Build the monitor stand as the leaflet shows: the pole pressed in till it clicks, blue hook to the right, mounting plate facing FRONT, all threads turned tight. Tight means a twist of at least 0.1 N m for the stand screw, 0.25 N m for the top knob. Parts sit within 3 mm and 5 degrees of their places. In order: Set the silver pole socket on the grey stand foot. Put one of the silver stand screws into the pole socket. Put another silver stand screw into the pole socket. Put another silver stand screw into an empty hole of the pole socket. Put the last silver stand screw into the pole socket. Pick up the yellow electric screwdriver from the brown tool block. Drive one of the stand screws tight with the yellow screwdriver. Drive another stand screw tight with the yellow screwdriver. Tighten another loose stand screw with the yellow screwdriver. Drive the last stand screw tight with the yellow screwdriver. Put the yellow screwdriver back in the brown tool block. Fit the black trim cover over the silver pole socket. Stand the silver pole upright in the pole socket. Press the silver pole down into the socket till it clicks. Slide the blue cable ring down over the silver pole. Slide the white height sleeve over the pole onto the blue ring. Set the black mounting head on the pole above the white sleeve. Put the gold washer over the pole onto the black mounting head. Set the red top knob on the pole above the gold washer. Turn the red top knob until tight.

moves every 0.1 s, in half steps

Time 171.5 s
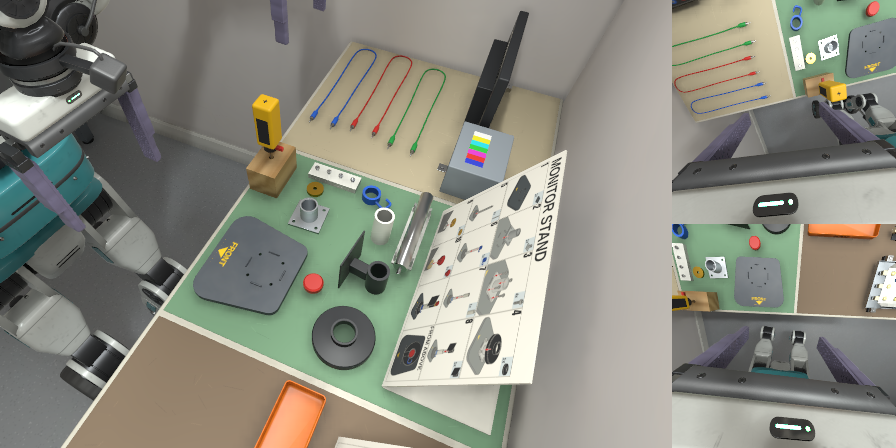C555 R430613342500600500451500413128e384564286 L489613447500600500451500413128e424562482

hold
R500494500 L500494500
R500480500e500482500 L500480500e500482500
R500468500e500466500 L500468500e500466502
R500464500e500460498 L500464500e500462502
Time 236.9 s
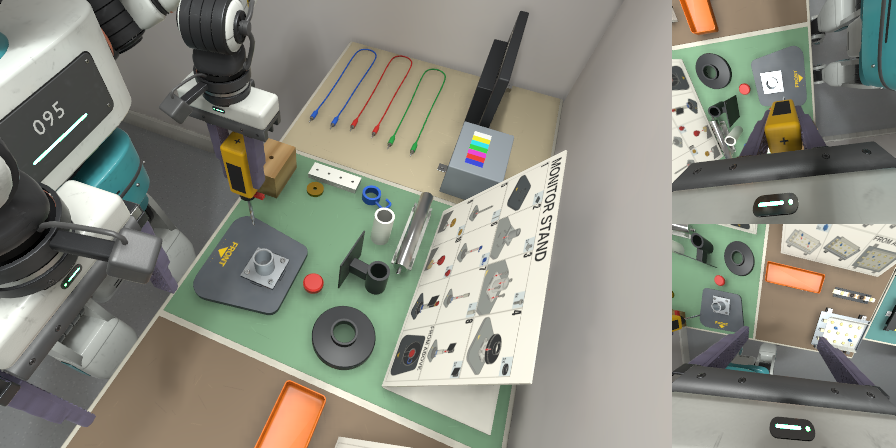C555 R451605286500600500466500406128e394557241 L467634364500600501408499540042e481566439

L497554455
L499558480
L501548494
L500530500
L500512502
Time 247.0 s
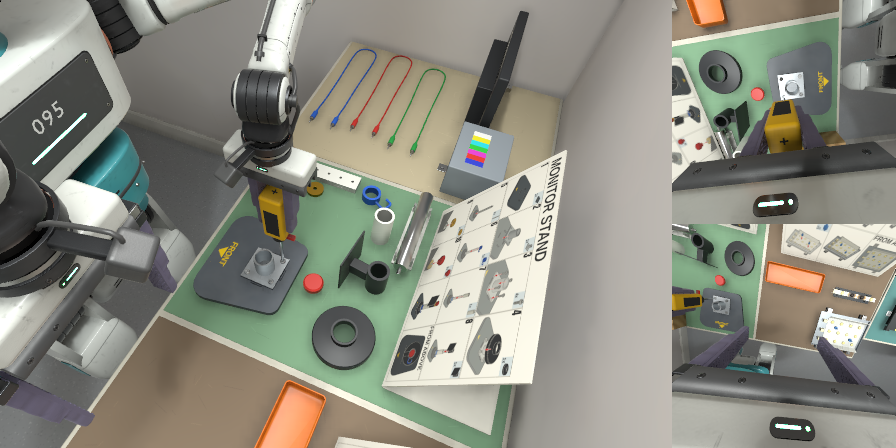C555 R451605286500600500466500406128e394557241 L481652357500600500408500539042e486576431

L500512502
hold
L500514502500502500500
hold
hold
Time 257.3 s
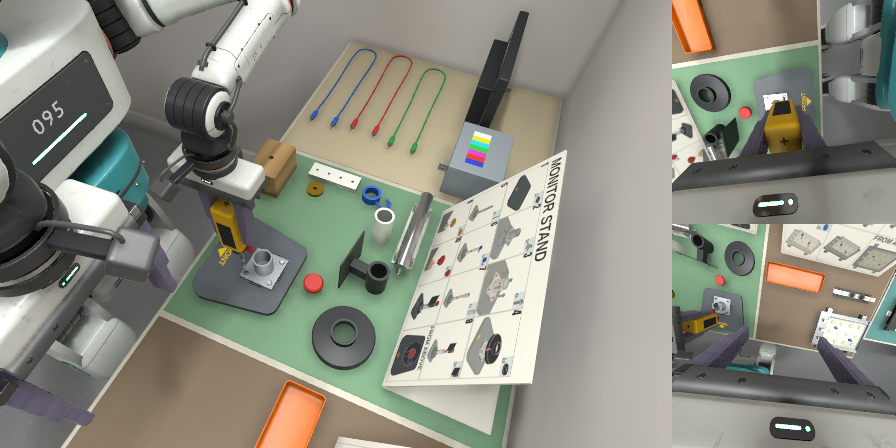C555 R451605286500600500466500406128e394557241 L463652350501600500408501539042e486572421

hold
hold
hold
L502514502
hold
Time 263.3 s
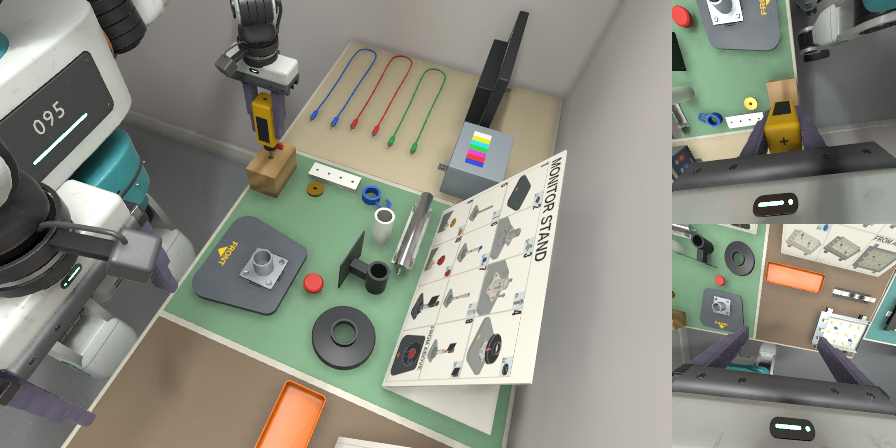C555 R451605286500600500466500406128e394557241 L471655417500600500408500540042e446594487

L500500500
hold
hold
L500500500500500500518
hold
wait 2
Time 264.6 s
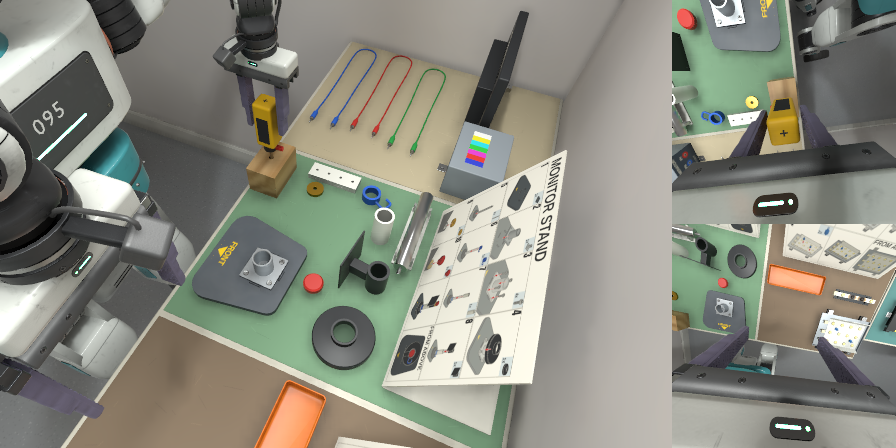C555 R455603288500600500465500406128e398556243 L471650417500600500408500540060e447593487

R556542531500504500460 L502428500
R563558534500504500460 L506426503
R561562534500504498500 L516424513e510476489
R556558531500504498460 L531428521
R547552526500504498471 L546456530
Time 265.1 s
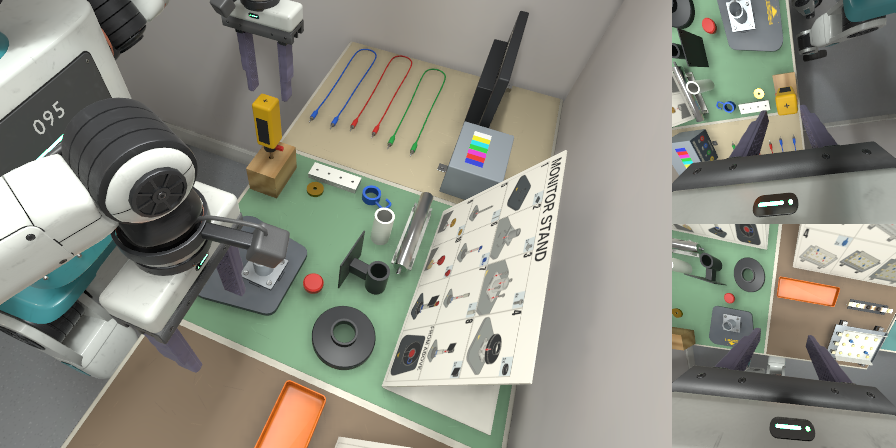C555 R469616296499600500462500407085e413559250 L474631419500600500408500540060e449588485

R543548525 L553494535
R548554528500502498500e540514527 L550536532
R556564531500504500500e547520534 L538568526
R559572534500506500500e553530539 L525584518
R559574534e551536538 L513584508
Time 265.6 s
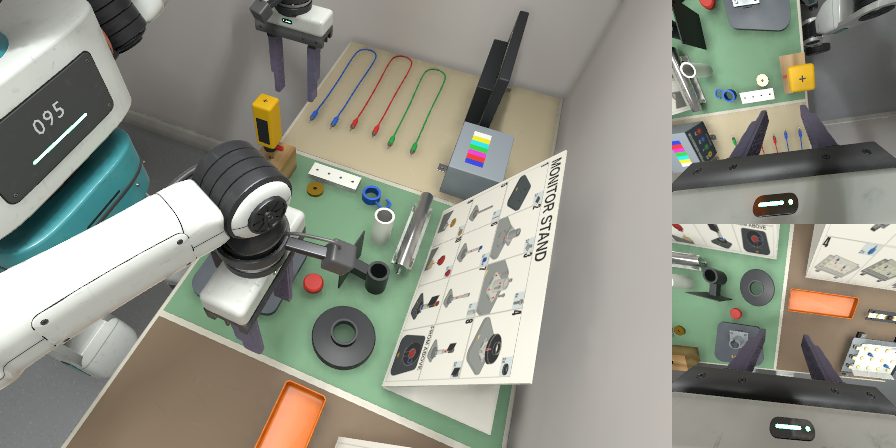C555 R484634305499600500458499409067e426565259 L486640427499600500408499540060e446592487

R552566529500504498500e543534535 L506564503
R545556523e535530532 L502538500
R543554523500504498500 L500516500
R543556523
R541554523500502498500
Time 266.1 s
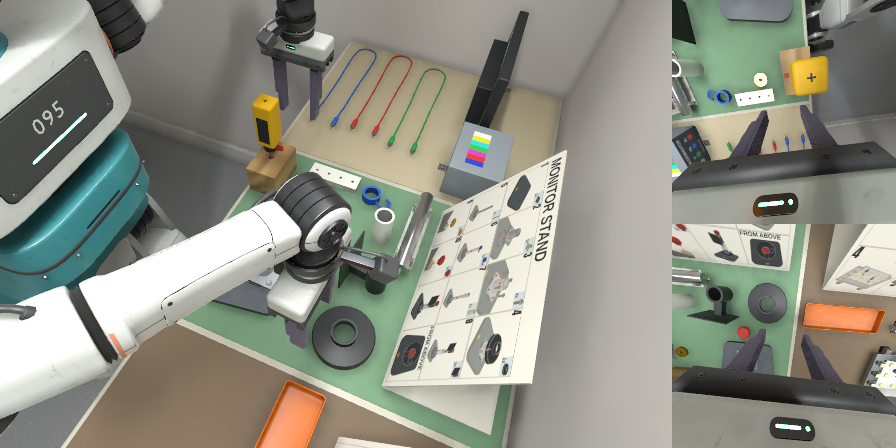C555 R497651312499600500455500411067e437575269 L487650427500600500408500540060e445593488

R537552522500504498500 L500500500
R541560523
R545572523500504498500
R539580522
R530576517500504498500
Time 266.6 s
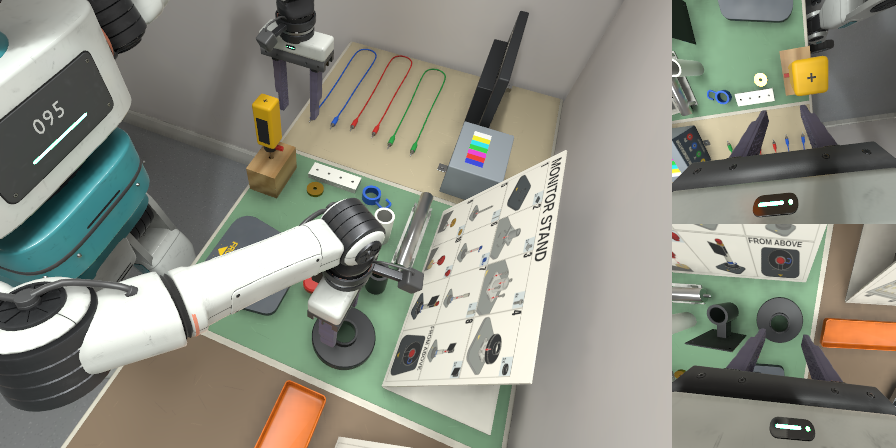C555 R508669318499600500453500412067e444588282 L487650427500600500408500540060e444593488

R517558509
R508536503
R502516500
R500504500
hold
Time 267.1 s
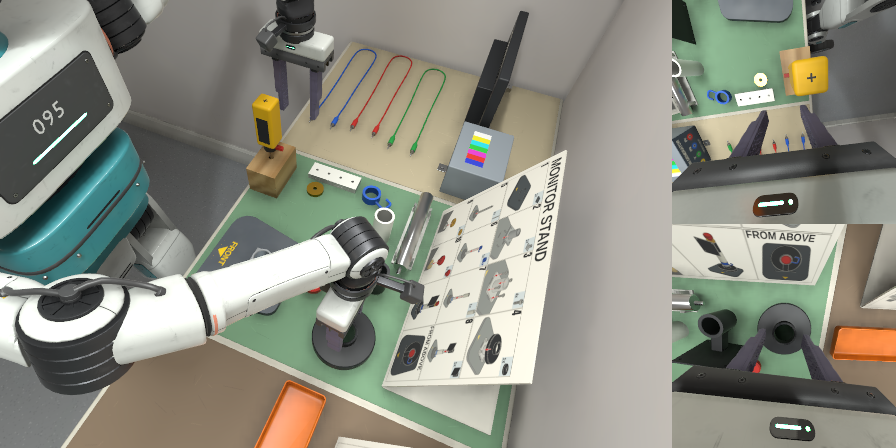C555 R511678319500600500451500413067e446594285 L487650427500600500408500540060e444593488

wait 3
R500500500
hold
hold
R500508500
R500516500
R500524500
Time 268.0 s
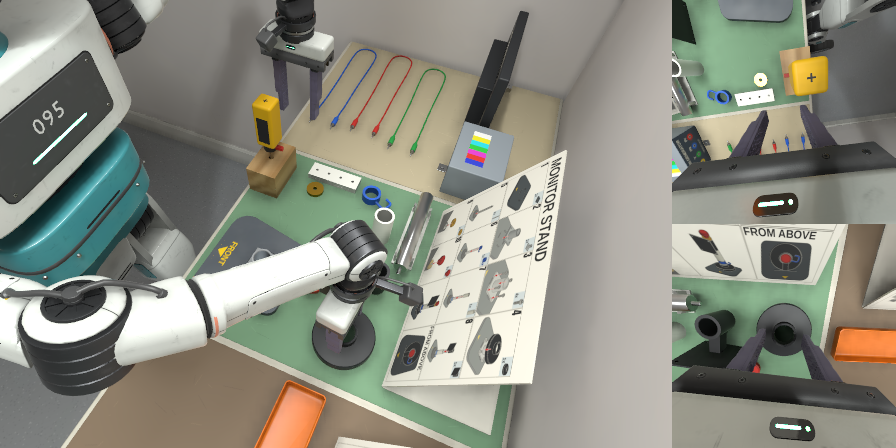C555 R511680319500600500451500413067e446594285 L487650427500600500408500540060e444593488

R500528500
R500526500
R500518500
R500508500
hold
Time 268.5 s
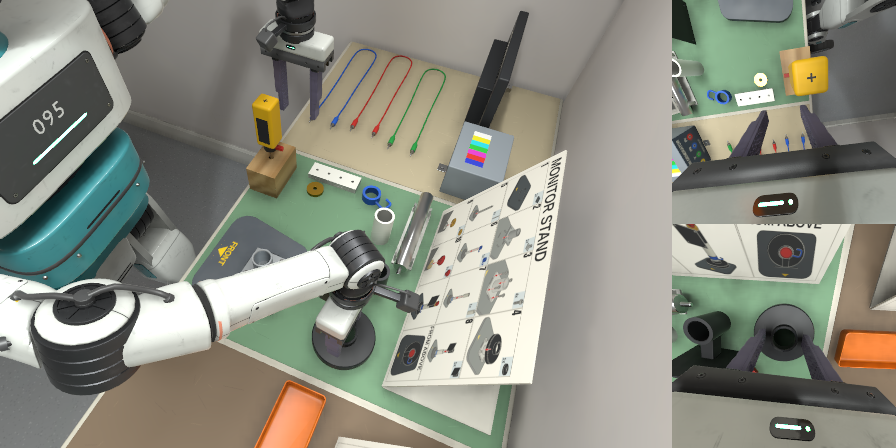C555 R510685319500600500451500413067e446598286 L487650427500600500408500540060e444593488

R500500498500500500460
R500500498500500500460
R500500500500500500460
hold
R500500500500500500460
R500500500498500500490
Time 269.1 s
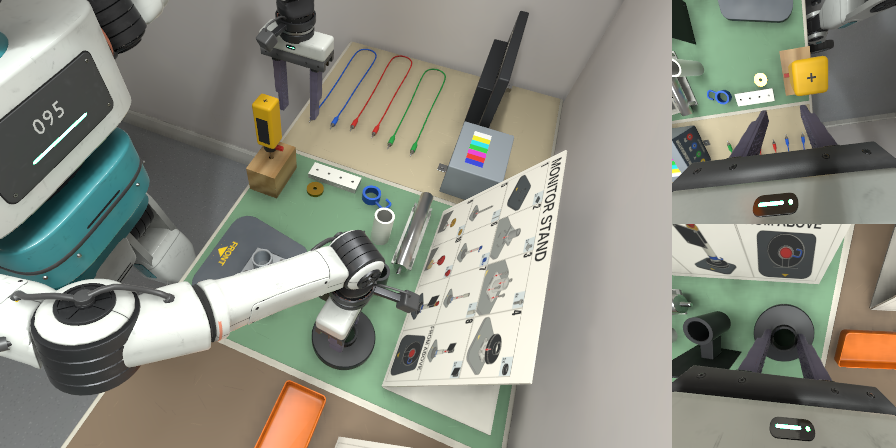C555 R510685319500600500451500413048e446598286 L487650427500600500408500540060e444593488

R500500500500500500490
R500500500500500500490
hold
hold
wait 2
R500488500
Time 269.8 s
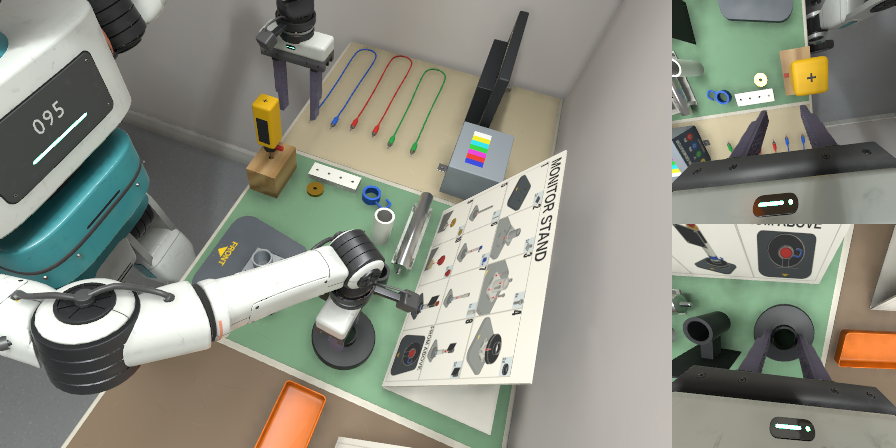C555 R510685319500600500451500413048e446598286 L487650427500600500408500540060e444593488

R496474499
R485454495
R466440495500498502500e488448464
R445434501500496502500
R429438513502496502500
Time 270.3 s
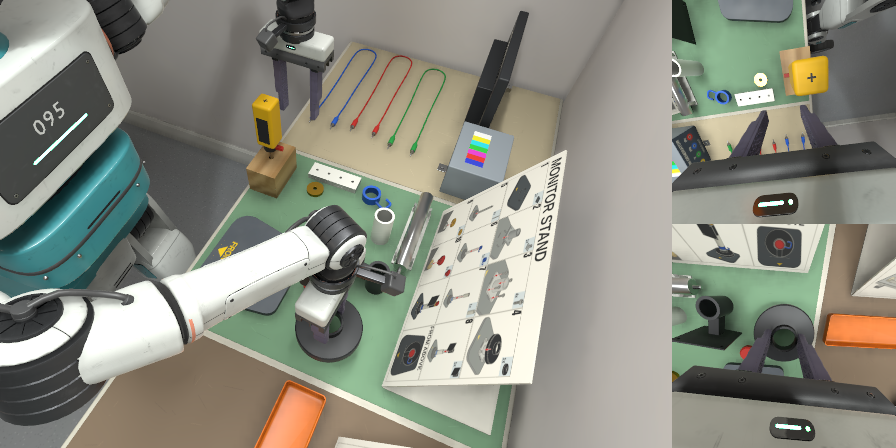C555 R501671319501600500453500412048e443587278 L487650427500600500408500540060e445594488

R428444533502496502500
R435452552500494502500
R450464575
R466474588500496502500
R474494585502496500500
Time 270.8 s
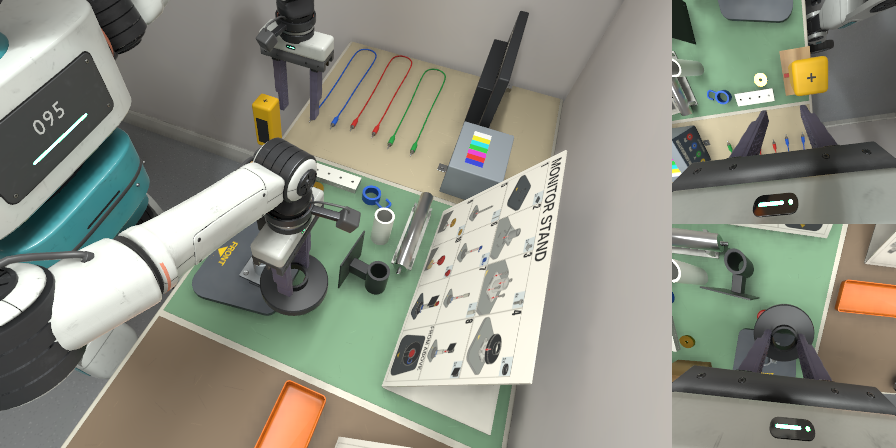C555 R488661337500600499457499410048e441577279 L487650427500600500408500540060e445594488

R480510574502496500500
R484518550e511502534
R488518526
R492510509
hold
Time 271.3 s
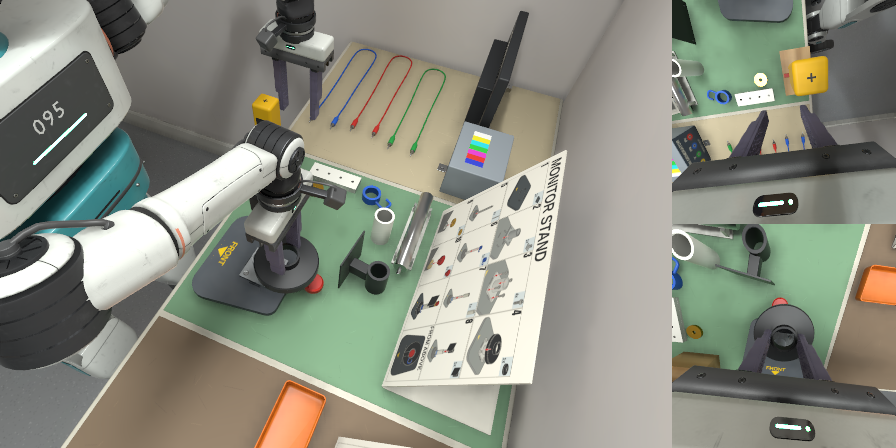C555 R484664346500600500458500409048e444578286 L487650427500600500408500540060e445594488

R500500500500498500500
hold
hold
R491502507
R478506513
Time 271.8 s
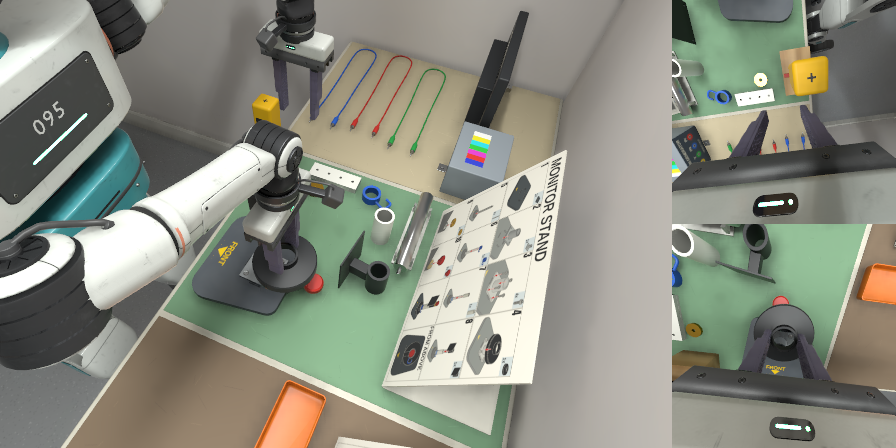C555 R482665347500600500459500409048e444578286 L487650427500600500408500540060e445594488

R464510521
R456514523
R454516523
R460520520
R476530512500500500500
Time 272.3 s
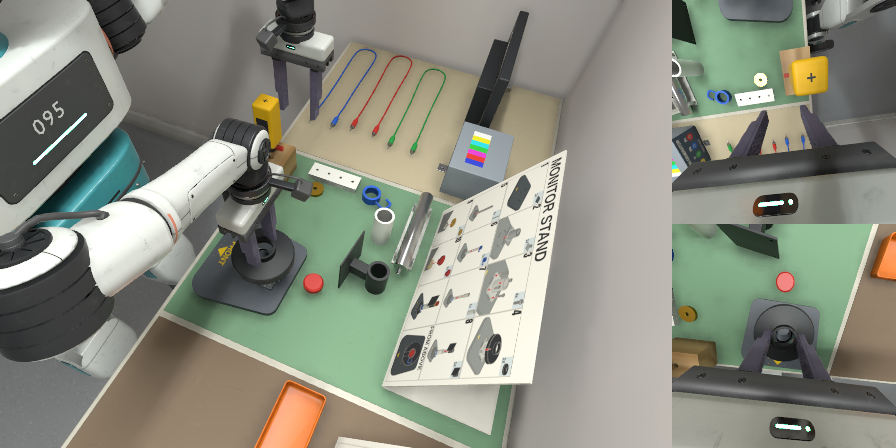C555 R472669353500600500459500409048e444577287 L487650427500600500408500540060e445594488

R491540507
R500534502
R500524500
R500520500
R500520500
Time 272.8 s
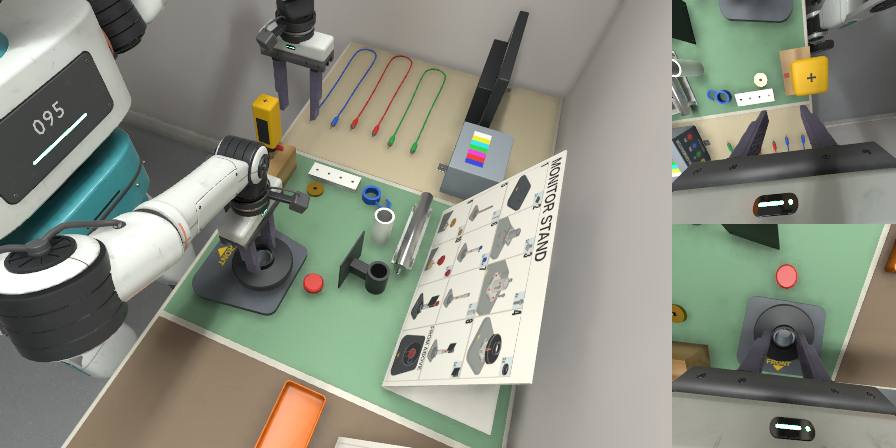C555 R471677353500600500459500409048e445582289 L487650427500600500408500540060e445594488

R500520500
R500520500
R500516500
R500514500500500498500
hold
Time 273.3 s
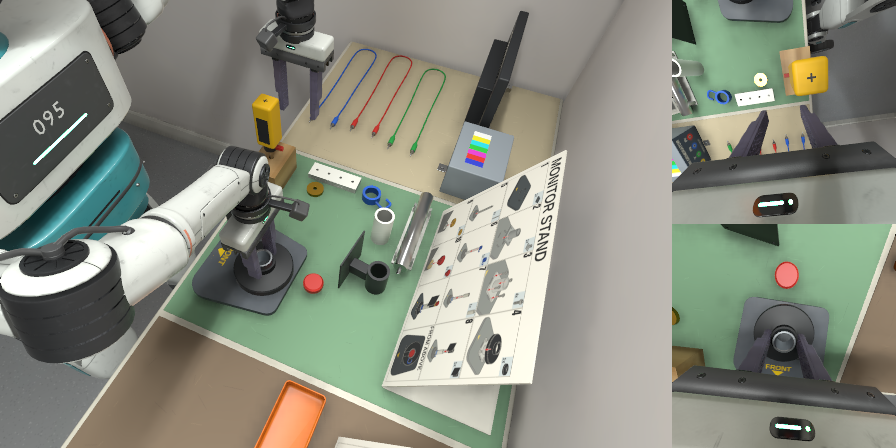C555 R471682353501600500459500409048e446585289 L487650427500600500408500540060e445594488

hold
R500502500
hold
hold
R500502500500500500514
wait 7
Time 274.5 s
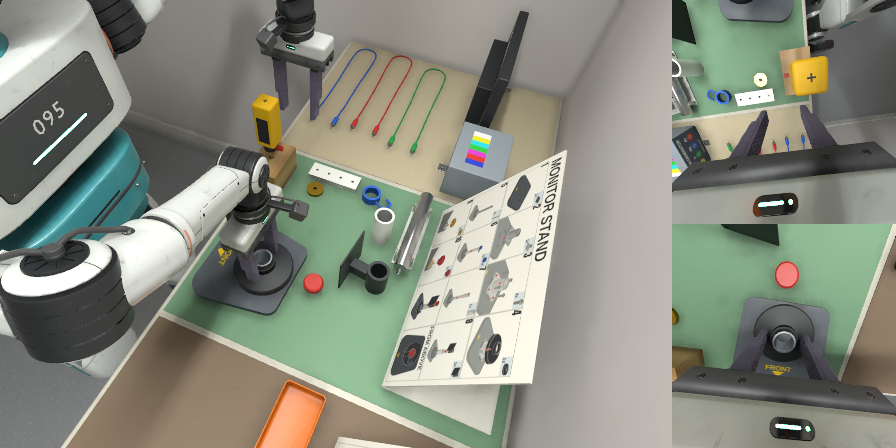C555 R471682353501600500459500409062e446585289 L487650427500600500408500540060e445594488

R500488500 L505488497502500498500
R499472496 L512476490504500499478
R495450481 L531476473509498497500
R490434464e480452460 L550482455511500496500
R485434443e471450443 L566494442513500494500
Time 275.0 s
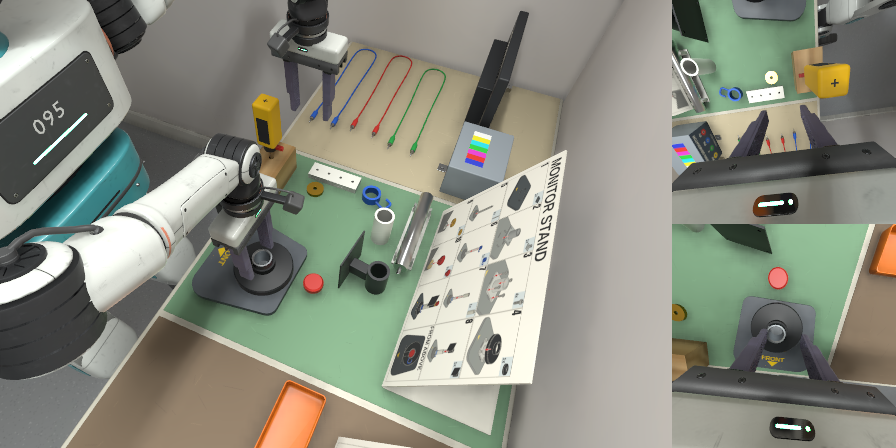C555 R470672350501600500459501409062e443578284 L494645422502600506408499540060e455589482

R479438426500500502500e463458427 L573508437513500492500
R475446417e456464422 L573514439513500492500
R475452415 L566516444511500492500
R476460419 L559518449511500494500
R477464426 L556520452511500494500e546488430
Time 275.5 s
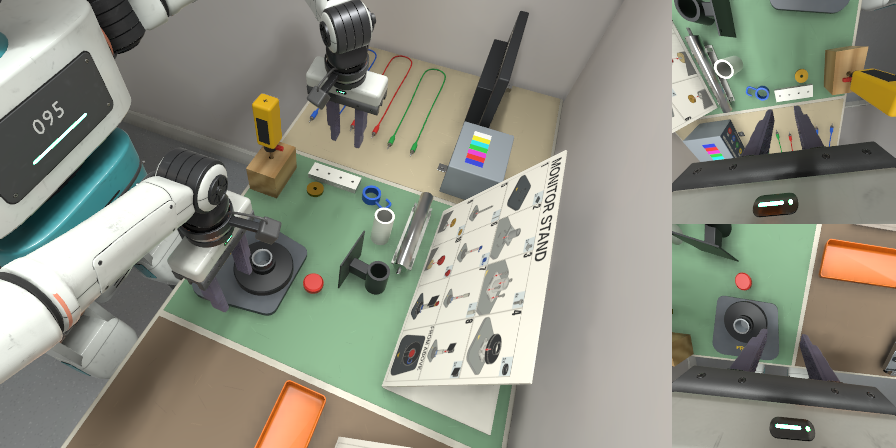C555 R464658328501600500459501409062e431569263 L512648406507598518408499540038e475583461

R477466426 L556520452509500493500
R478468424 L559520451509500493500
R478468422 L559522451511500494500
R476470419e434494447 L561524449511502494500
R473472413e425496448 L561528447511502492500
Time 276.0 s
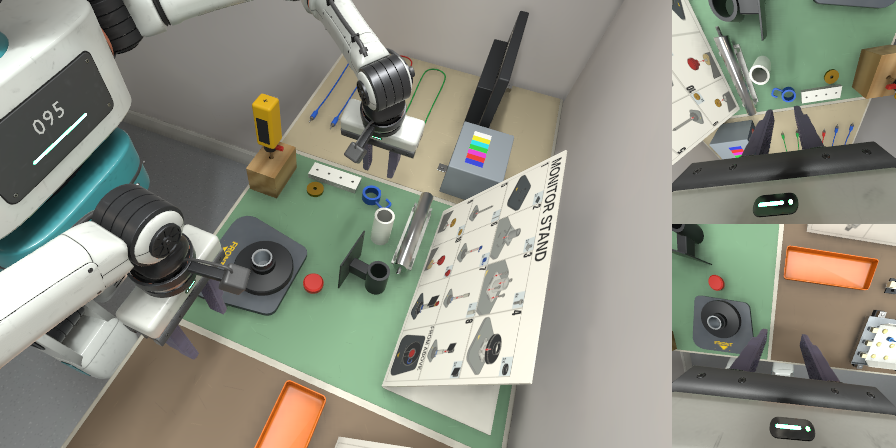C555 R457648304501600500459501409062e414567247 L530655390512595529408499540038e485583439

R472476408e423506449 L563530447513500492500
R477492417e432516457 L568536442513500492500
R481508430e448520469 L570544442513500492500
R487520455 L559556451513502492500
R495522479 L546560463511502492500
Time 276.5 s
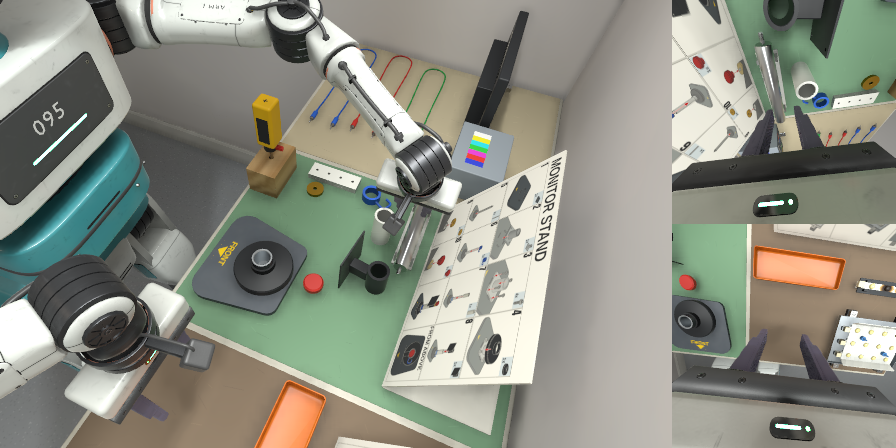C555 R452648286501600500459501409062e397571236 L546667376517589542408499540038e489591408

R499516494 L527550480507502493500
L511536494
L504518501500500498500
R500498502
hold
hold
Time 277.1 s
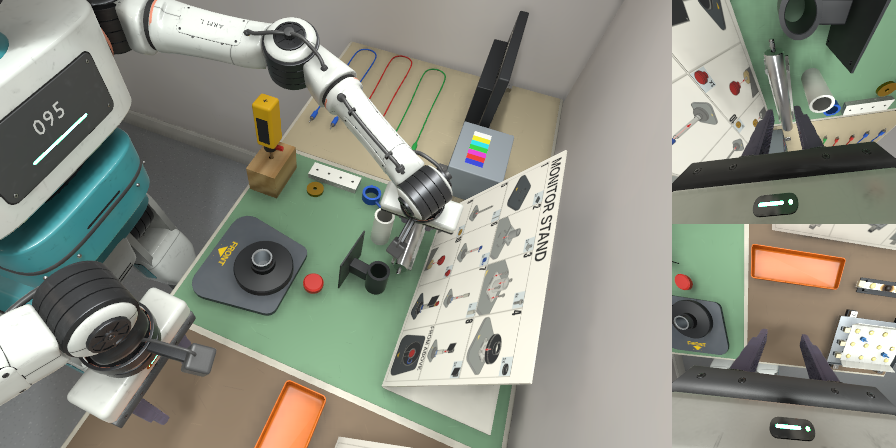C555 R452650286500600500459500409062e397571235 L549674374519588544408500540038e487598400

R500500500
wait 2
L501508504
L503518507
L503534507
L502544502
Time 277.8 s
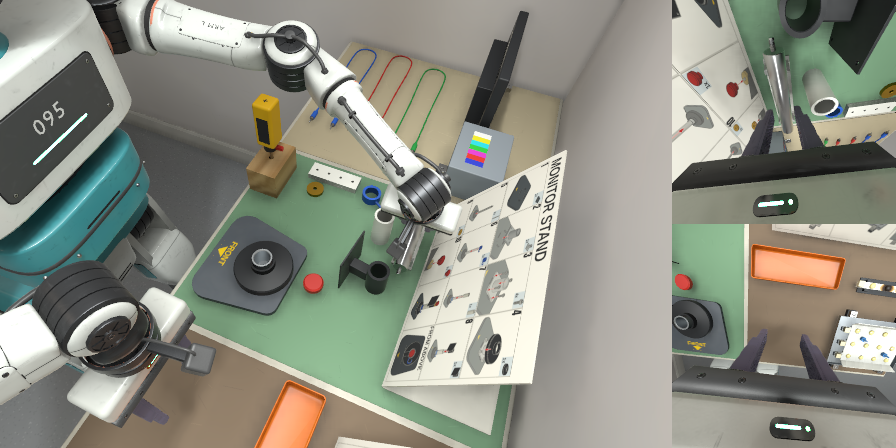C555 R452650286500600500459500409062e397571235 L549678375519588544408500540038e487600400

L502546502
L500542500
L500532500
L500522500e498506488
Le499500496
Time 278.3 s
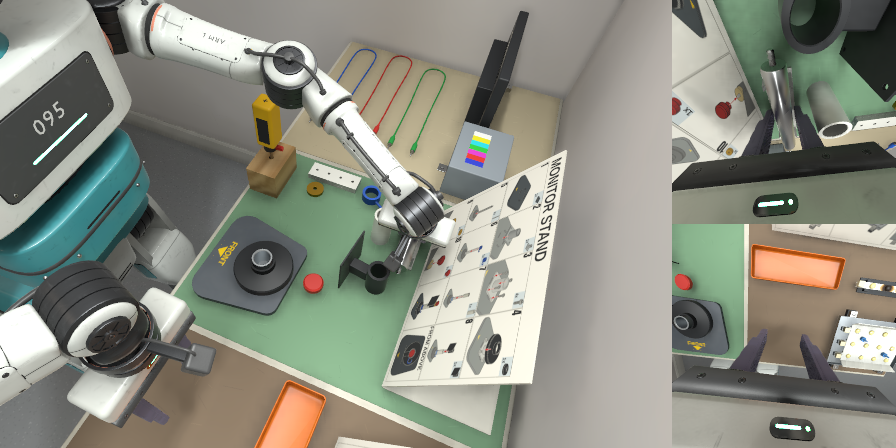C555 R452650286500600500459500409062e397571235 L549688376519588544408500540038e486606397

hold
hold
L500502500500500500462
hold
hold
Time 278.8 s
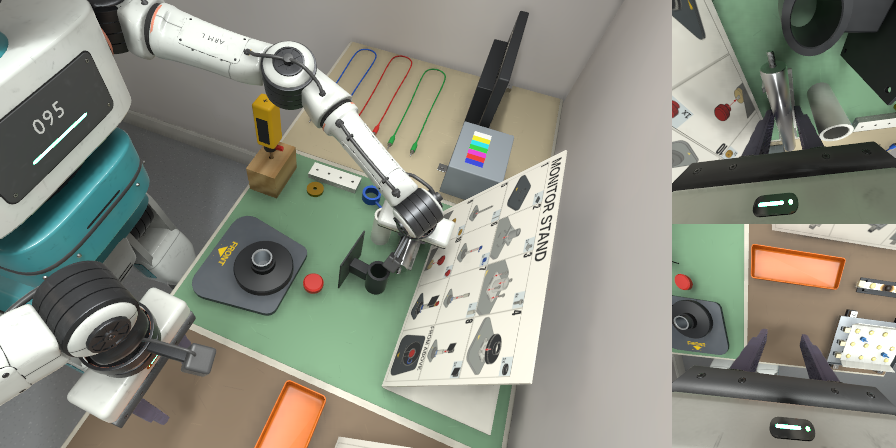C555 R452650286500600500459500409062e397571235 L549688376519588544408500540038e486606397

hold
hold
hold
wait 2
L500486500
L500470500
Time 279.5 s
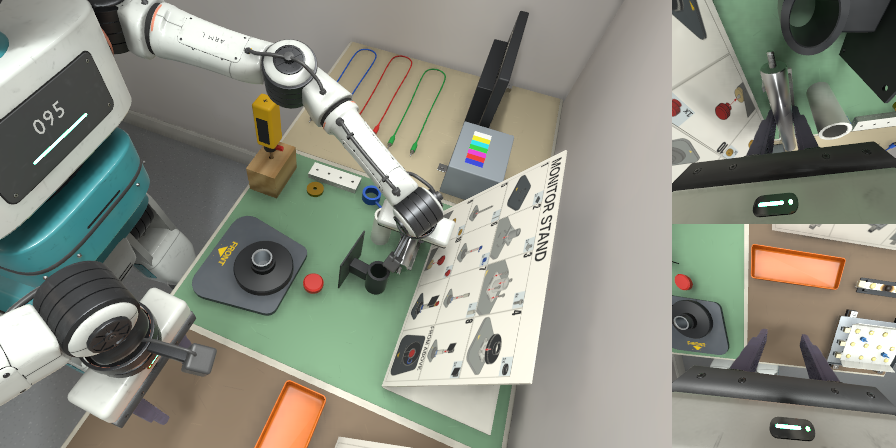C555 R452650286500600500459500409062e397571235 L549686376519588544408500540029e486605397

L498448498491504503500
L495434493483506507500
L487426490476508512500
L476424486471512516500e509448572
L464424484469512517500e504454576
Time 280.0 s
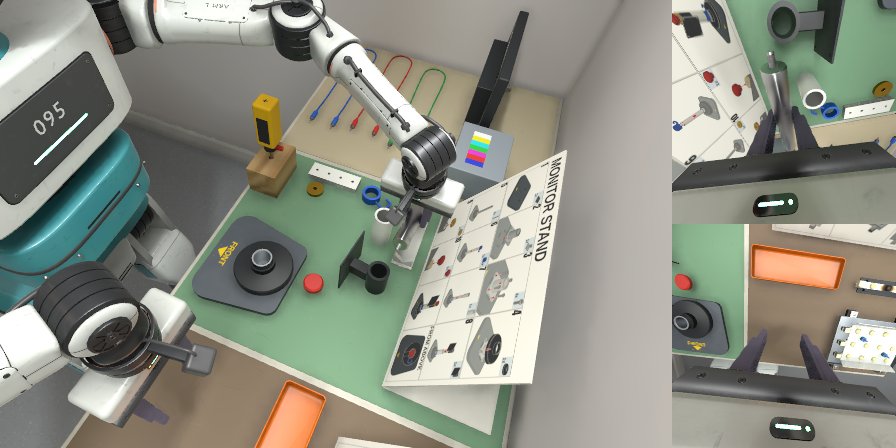C555 R452650286500600500459500409062e397572235 L545668373513596524412500547029e489593412

L454428483469512517500e501464569
L447434479471512520500e494470564
L439440478471512520500
L433446477470512522500
L429450476470512522500
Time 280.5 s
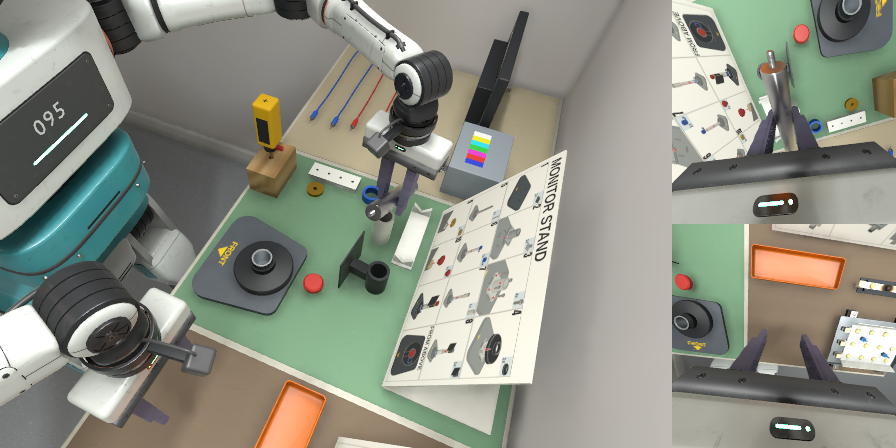C555 R452650286500600500459500409062e397572235 L529652367496600494418500557029e488587431

L423454476470512522500
L421458475472512522500
L419462475472512524500
L417466475472512526500e490510535
L415468474474512526500
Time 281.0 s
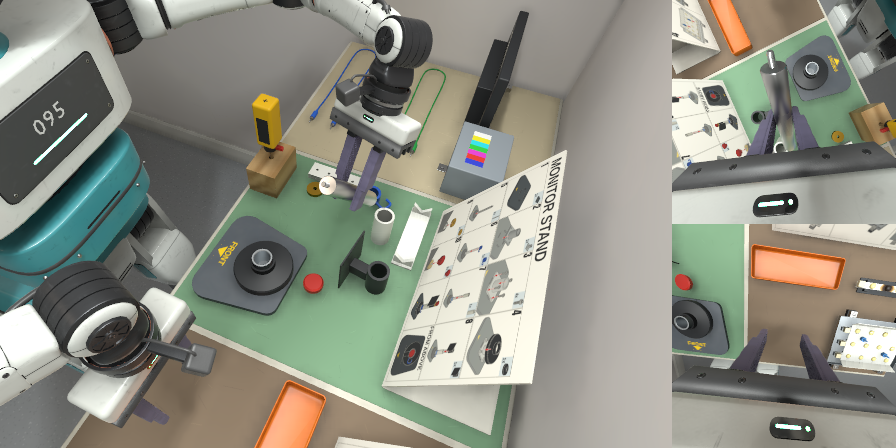C555 R452650286500600500459500409062e397571235 L508641361474592470425500566029e485589443

L415470476474512524500
L415474476474514524500
L412476478474514526500
L412482478475512528500e490528523
L412490478477512529500e491530519
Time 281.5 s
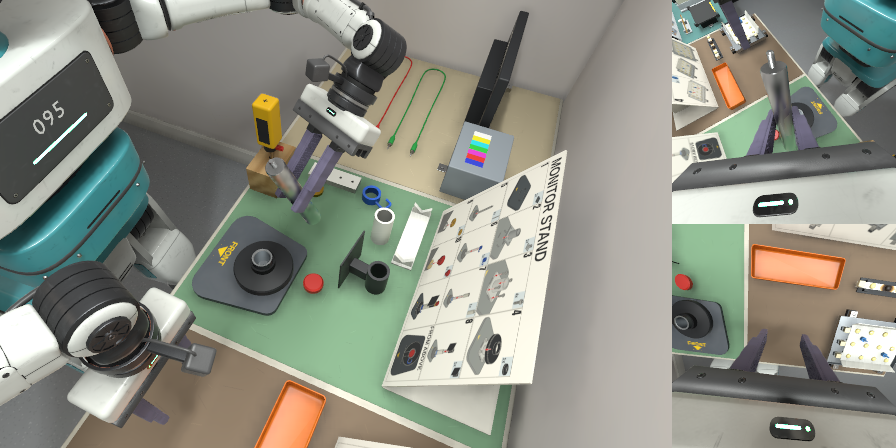C555 R452650286500600500459500409062e397571235 L486636355452576455432500574029e482596450

L416504479477512527500e492536515
L424518482477512527500e492544509
L443538487479512527500e493548503
L463552492482510525500
L482546497489506517500
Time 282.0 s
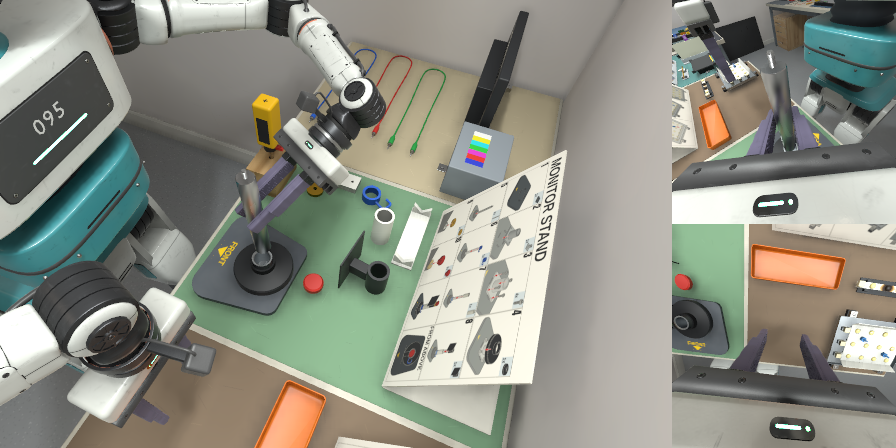C555 R452650286500600500459500409062e397571235 L468645351429549449441500581029e480608452

L496532499495502505500
L500516500
hold
hold
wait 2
L498506500
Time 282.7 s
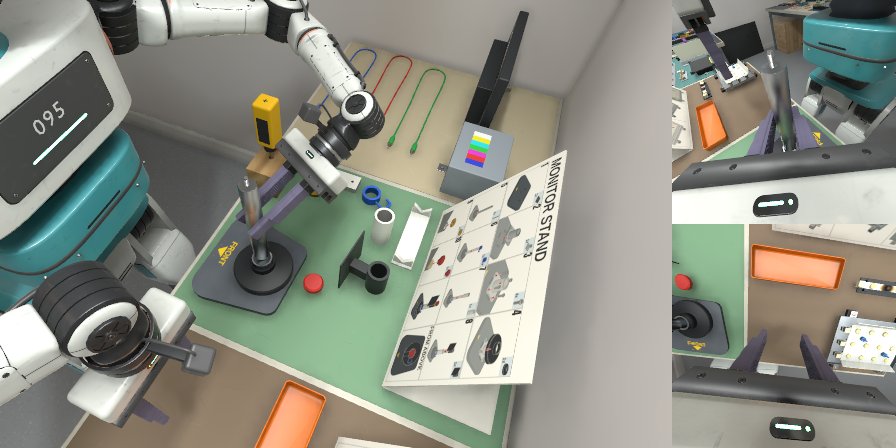C555 R452650286500600500459500409062e397571235 L468648351429548449442500581029e480611451

L496512497502500498500
L498516498
L500518500
L500522502
L500526502
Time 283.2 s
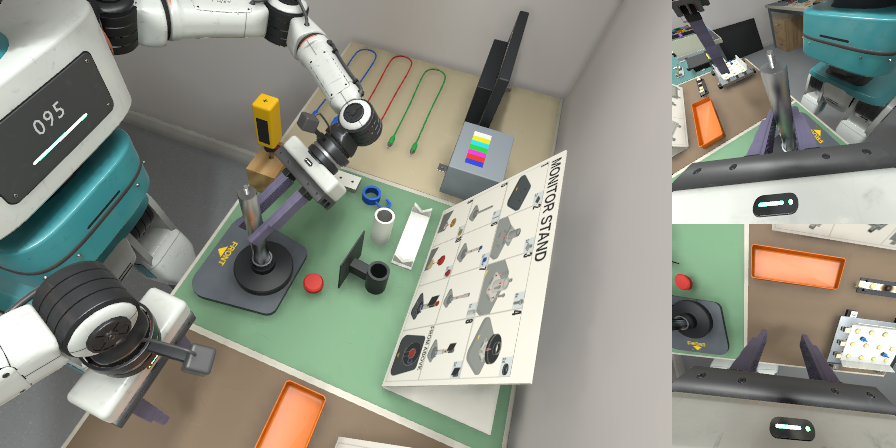C555 R452650286500600500459500409062e397571235 L467652350429549449442500581029e480613451

L500532500
L500536500
L500528500
L500518500e500500498
L500508500
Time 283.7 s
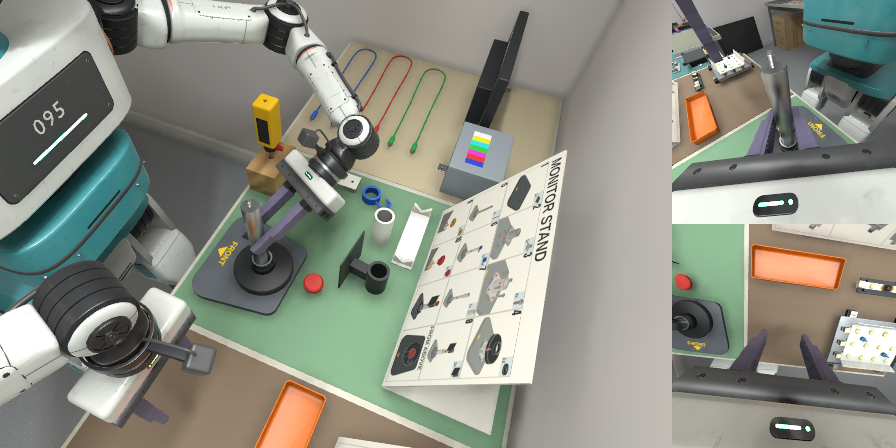C555 R452650286500600500459500409062e397571235 L467661350429549449442500581029e479616450

hold
hold
hold
L500498500500500500514
hold
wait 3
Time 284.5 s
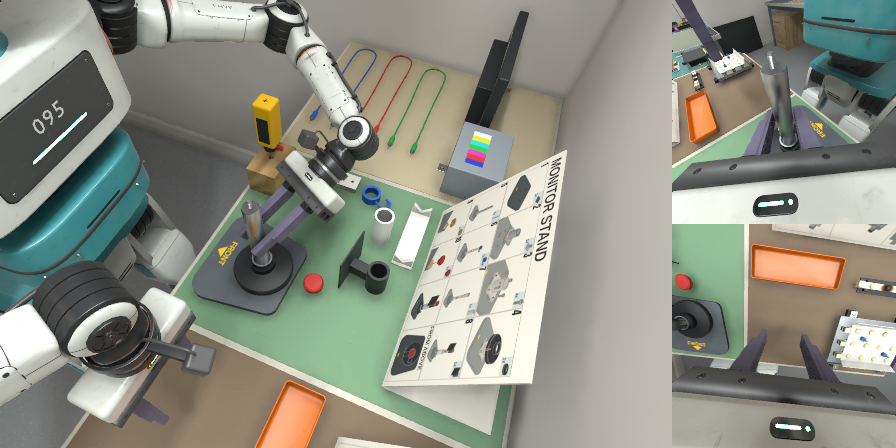C555 R452650286500600500459500409062e397571235 L467661350429549449442500581043e480615450

hold
hold
hold
hold
hold
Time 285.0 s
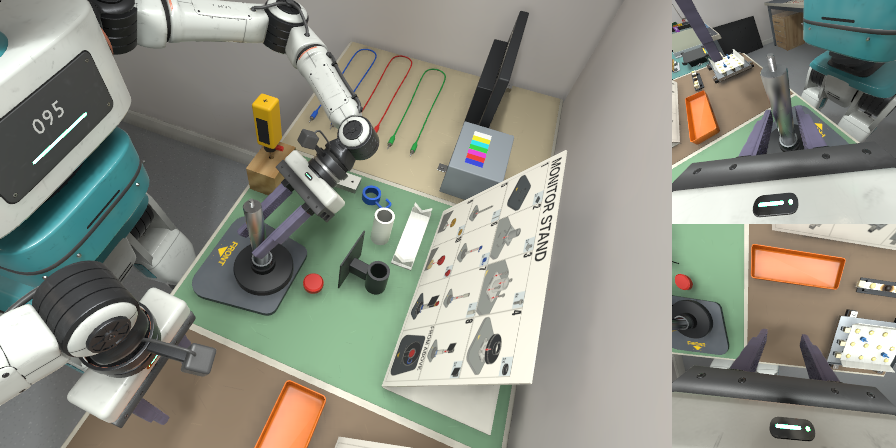C555 R452650286500600500459500409062e397571235 L467661350429549449442500581043e480615450

hold
hold
hold
L509494508
L520486515
